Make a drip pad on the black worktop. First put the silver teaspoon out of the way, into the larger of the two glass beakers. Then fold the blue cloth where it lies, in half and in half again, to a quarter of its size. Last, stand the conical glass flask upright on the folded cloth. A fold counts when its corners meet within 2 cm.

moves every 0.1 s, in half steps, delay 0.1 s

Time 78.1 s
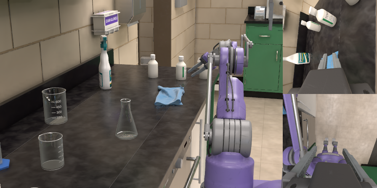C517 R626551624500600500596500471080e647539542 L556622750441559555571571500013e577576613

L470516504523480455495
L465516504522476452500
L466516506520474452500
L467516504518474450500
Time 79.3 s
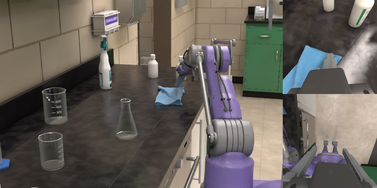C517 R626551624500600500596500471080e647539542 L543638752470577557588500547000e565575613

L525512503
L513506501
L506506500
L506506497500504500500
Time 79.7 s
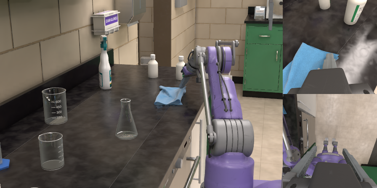C517 R626551624500600500596500471080e647539542 L546639752469576557588500547000e566575614

L513506490499508499500
L521506482499514499500
L527506473497520500500
L531506469497522500500
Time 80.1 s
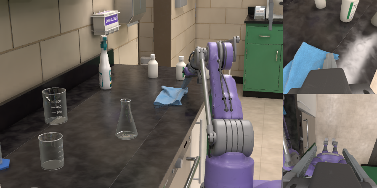C517 R626551624500600500596500471080e647539542 L550639748475576560592500538000e567569609

L531506469499522499500
L530500473499520499500
L524490476499516499510
L514472486499506499506
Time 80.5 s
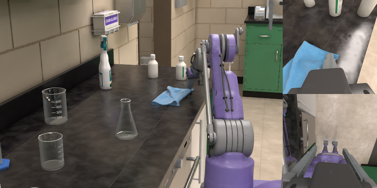C517 R626551624500600500596500471080e647539542 L556638742484576563597500525000e567562603

L501456493497492500510
L493462496496468501500
L490478496497450503517
L490486496500442503500
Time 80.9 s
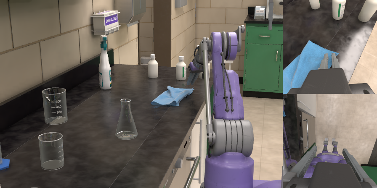C517 R626551624500600500596500471080e647539542 L556631741475578558592501539016e568561603

L489486494501440504508
L487484493504442507500
L487484493509442508509
L490484493510442510500
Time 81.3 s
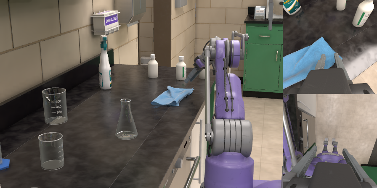C517 R626551624500600500596500471080e647539542 L553627739450575542566502575033e573569609

L491484494510446510500
L496490496507468507500
L497498497
L499500499501498501500
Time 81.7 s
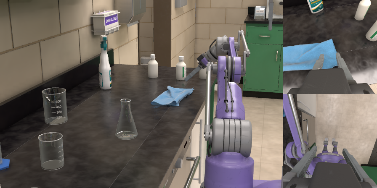C517 R626551624500600500596500471080e647539542 L552625738434570529540500592036e577585618

hold
hold
hold
hold
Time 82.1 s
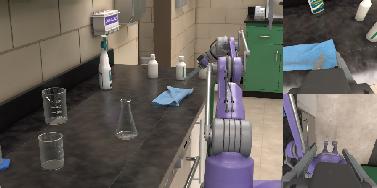C517 R626551624500600500596500471080e647539542 L552625738434569529540500592036e577586618

L497514506500504500500
L497530514499506499500
L496542521499508499500
L493548524499510499500
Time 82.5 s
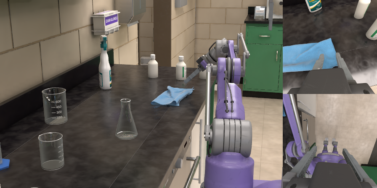C517 R626551624500600500596500471080e647539542 L552629740435570530543500590036e577587619

L494546520500508497500
L497538514500506497500
L500530508
L500520503500502500491
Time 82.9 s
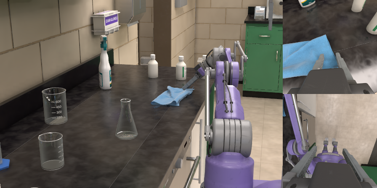C517 R626551624500600500596500471080e647539542 L550639744438571534547500588036e576591620

L501514501
L501514501
L501514504499500499497
hold
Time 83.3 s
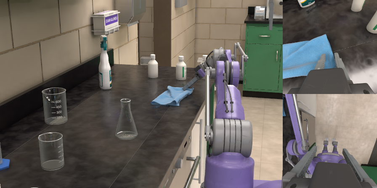C517 R626551623500600500596500471080e647539542 L550639744437570534548501588025e576591620

hold
L501514504500500497490
L501514504500500497490
L500514503499500496492
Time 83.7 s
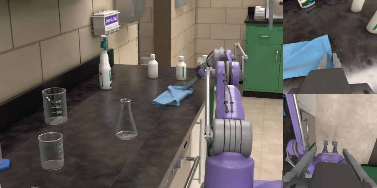C517 R626551623500600500596500471080e647539542 L551639744437569534548500588016e576591620

hold
hold
L501514504
hold
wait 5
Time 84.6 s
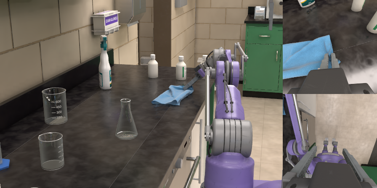C517 R626551623500600500596500471080e647539542 L550639744437570534548500588008e576590620

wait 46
L501512504
L501506504
L500496503
L491480489500500497495
L482464470
L473454453500500500500
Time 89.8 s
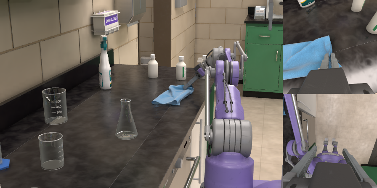C517 R626551624500600500596500471080e647539543 L549636743438571534548500588004e575583617

L466452444
L462454442507500496500
L462456442514500491500
L463458441517500489500
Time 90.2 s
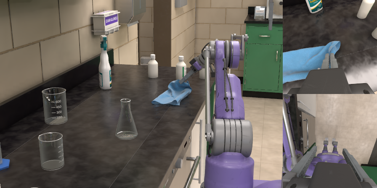C517 R626551624500600500596500471080e647539542 L543627732439571536548497588003e572567607

L463462441521500487500
L464472439525500483500
L467484436530500479500
L472504438535500473500
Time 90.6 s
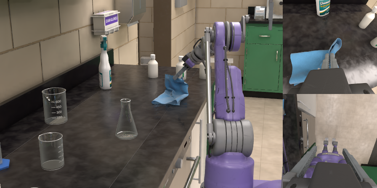C517 R626551624500600500596500471080e647539542 L535619719446570547547478585003e568549589

L479524442540502466500
L486534449541504459500
L491538458539504457500
L496546462534504463500
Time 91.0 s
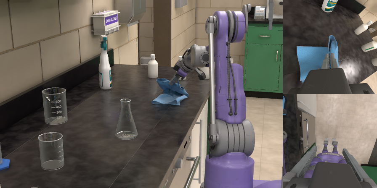C517 R626551624500600500596500471080e647539542 L530623705467563570536439571003e565539569

L500552463525504469500
L501534476513504482500
hold
hold
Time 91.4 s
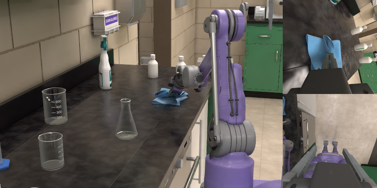C517 R626551624500600500596500471080e647539542 L530631699480556581525423559003e563539569

L501500501500500500500
hold
L500502500
L501510496
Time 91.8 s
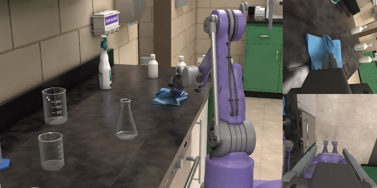C517 R626551624500600500596500471080e647539542 L530632699480556581525424559003e563539569

L504518493500500500510
L504518496500500500505
L501512499500500500509
hold
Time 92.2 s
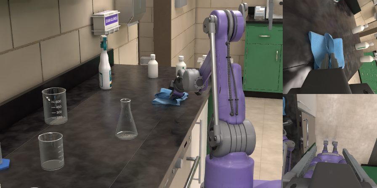C517 R626551624500600500596500471080e647539542 L530635698480556581525423559006e563540571

hold
hold
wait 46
L499500499500500500503
L496496490
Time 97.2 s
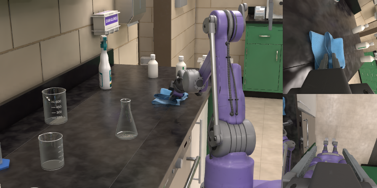C517 R626551624500600500596500471080e647539542 L530635698480556581525423559012e563540571

L491490480
L486476469
L482462459
L481442453
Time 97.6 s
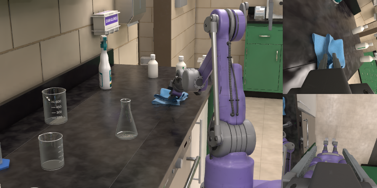C517 R626551624500600500596500471080e647539542 L528631692480556581525424559015e564537563

L481430456
L489452475
L496484493
hold
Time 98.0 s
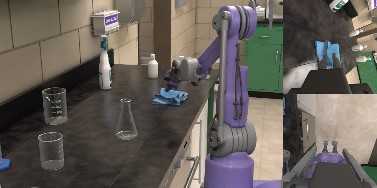C517 R626551624500600500596500471080e647539542 L525620685480556581525424559015e567535552

hold
hold
hold
L489512514494510494503
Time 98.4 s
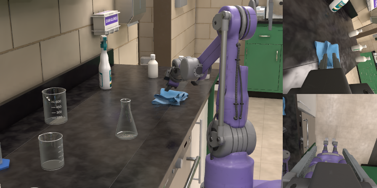C517 R626551624500600500596500471080e647539542 L525620685480556581525424559015e567535552

L476526530487520487507
L463536545482530484500
L461540551482536482508
L472538545484530484500
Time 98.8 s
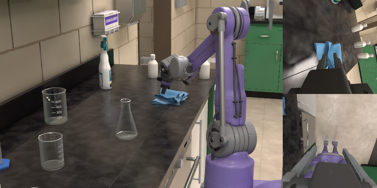C517 R626551624500600500596500471080e647539542 L519626692499565576529427562023e559539568

L483534537490520490500
L494530528496510496500
L500526520499502499496
L504520516
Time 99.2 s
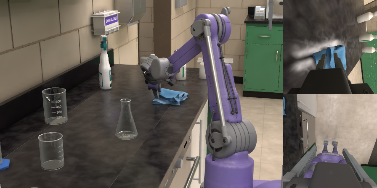C517 R626551624500600500596500471080e647539542 L516634700513569571532429563023e553544578

L503514511500500500489
L500508506
hold
hold
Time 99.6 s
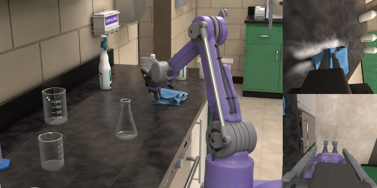C517 R626551624500600500596500471080e647539542 L516636702513569571532429563012e552545580

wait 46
L501500501500500500494
hold
L500500500
hold
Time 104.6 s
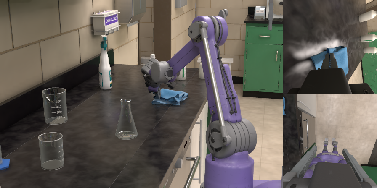C517 R626551624500600500596500471080e647539542 L516636702513569571532429563002e552545580

L500500500500500500495
hold
L500500500
L499498493
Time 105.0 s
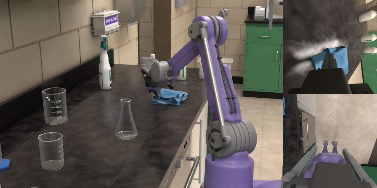C517 R626551624500600500596500471080e647539542 L516636702513569571532429563002e552545580

L497496486500498500500
L496496476501492499500
L493498467504484499500
L493502462507478499500
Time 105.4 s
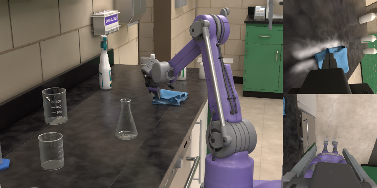C517 R626551624500600500596500471080e647539542 L515636697509568573528428564002e554543576

L493502465507476499500
L496502479504486499500
hold
hold
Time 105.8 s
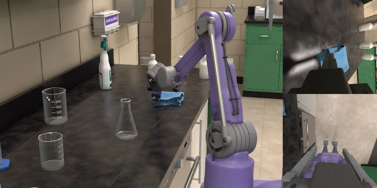C517 R626551624500600500596500471080e647539542 L515636692502565576520426564002e556541572

hold
hold
L499500499500498500510
L499500499500498500505
L500502500500500500510
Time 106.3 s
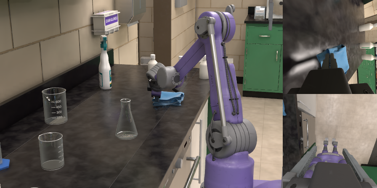C517 R626551624500600500596500471080e647539542 L514636692501565576520426564002e556541572

hold
L500502500500500500508
L499496496
L499488490497500500500
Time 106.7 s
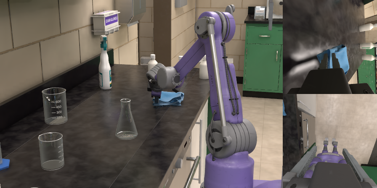C517 R626551624500600500596500471080e647539542 L514636692501565576520426564016e556541572

L510480484487500501500
L527474484473500504493
L547478493456500507500
L564486501443500511496
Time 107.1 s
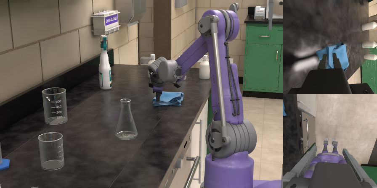C517 R626551624500600500596500471080e647539542 L518632689500576565521436574008e560539567

L569488507438500511500
L568488505438500511495
L565490503438502509500
L558496504442502507500
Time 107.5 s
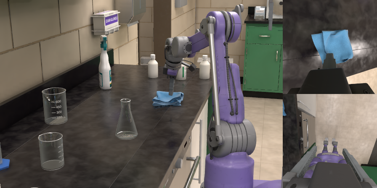C517 R626551624500600500596500471080e647539542 L531629690493595530525472593000e561542575

L540520511463502506500
L520544511
L504538490
L497522469
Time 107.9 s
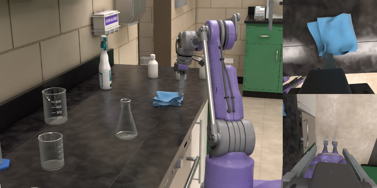C517 R626552624500600500596500471080e647539542 L540634692489599502526500597000e562549589

L494516466
L494518475
L497520486
L500518494
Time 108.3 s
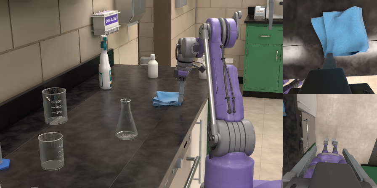C517 R626551624500600500596500471080e647539542 L539638686490599503526500596000e562547586

L500510497
hold
L500506500
hold
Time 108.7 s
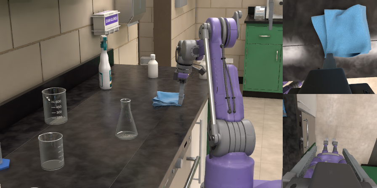C517 R626551624500600500596500471080e647539542 L539639685489599503526500596000e562547585

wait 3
L500500500
L499474499
L494444492501500501513
L477430463504502516500
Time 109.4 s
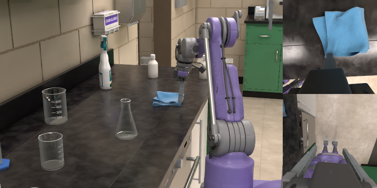C517 R626551624500600500596500471080e647539542 L539634684489599503526500596000e562546583

L459430431510506530530
L445436411513508538500
L443444410513508541500
L463466444509506528500
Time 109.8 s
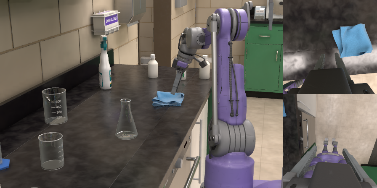C517 R626551624500600500596500471080e647539542 L528619667464593513531499595030e566536560

L487490482
hold
hold
hold
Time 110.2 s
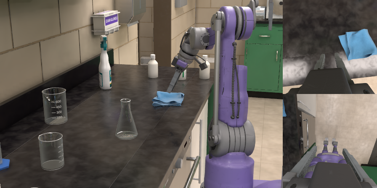C517 R626551624500600500596500471080e647539542 L526618665460591514533499595030e567536556

hold
L518518524494498489488
L538540549491496475470
L550560569487496465500
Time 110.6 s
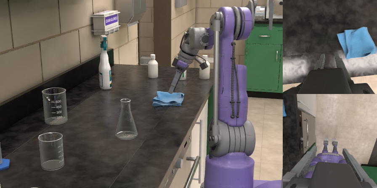C517 R626551624500600500596500471080e647539542 L530622669468594511531500595023e566537564

L553570572486496460500
L537566548491498475500
L516554521499500490500
L506540506
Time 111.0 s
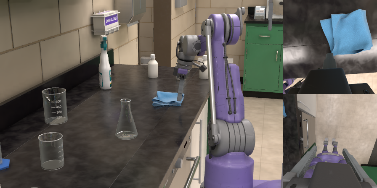C517 R626551624500600500596500471080e647539542 L538636680487599504530500596000e563544580

L501528501
L500516500
L500506500
hold
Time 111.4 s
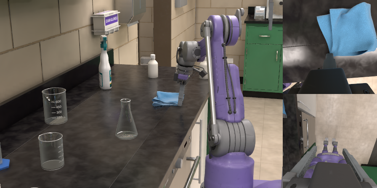C517 R626551624500600500596500471080e647539542 L538640680487599505530500596000e563545581

hold
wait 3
L500486500
L499466499499498501510
L491446486497496503507
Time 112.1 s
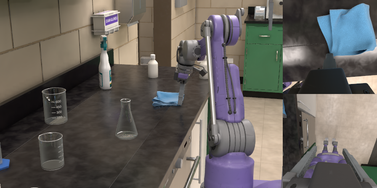C517 R626551624500600500596500471080e647539542 L538636680486599504529500596003e563544580

L482438465497492506511
L463450432494480514500
L447470405493472521518
L439480394492470525500
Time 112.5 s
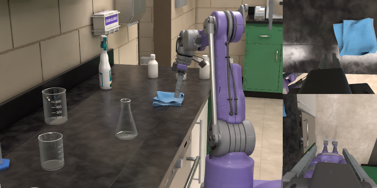C517 R626551624500600500596500471080e647539542 L531626667477597498516506599024e564539569

L437480390493470527511
L440480390494470528500
L440480390494470528510
L439480391497470528500
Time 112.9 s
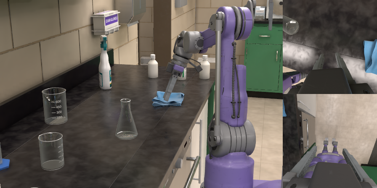C517 R626551624500600500596500471080e647539542 L518621643459590487491510599045e567535555

L439478391499470530510
L440478393497472531500
L442478391499474533511
L440478393502474533500
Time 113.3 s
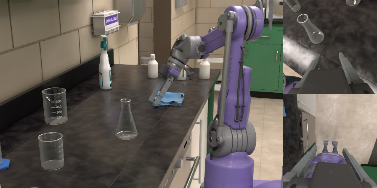C517 R626551624500600500596500471080e647539542 L506617622446581477471507595062e570534544

L445480400501476530500
L466486438500486520500
hold
L499500501
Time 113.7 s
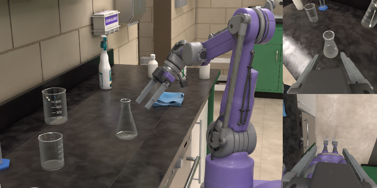C517 R626551624500600500596500471080e647539542 L497614604436571470458500591066e574535533

hold
hold
hold
L486504494
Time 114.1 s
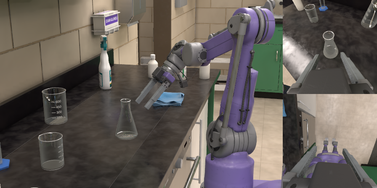C517 R626551624500600500596500471080e647539542 L497614605436571470458500591066e574535534

L467508487
L453510482
L445510479
L445510476
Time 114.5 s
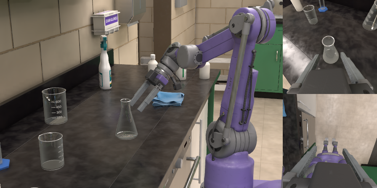C517 R626551624500600500596500471080e647539542 L488616601436571470458500591066e575535536

L452510478
L460508480
L469504486
L483502492
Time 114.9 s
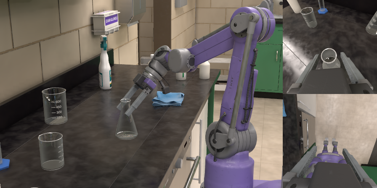C517 R626551624500600500596500471080e647539542 L479617597436571470458500591066e575535539

hold
hold
hold
L500500500500500500460
L500500500500500500460
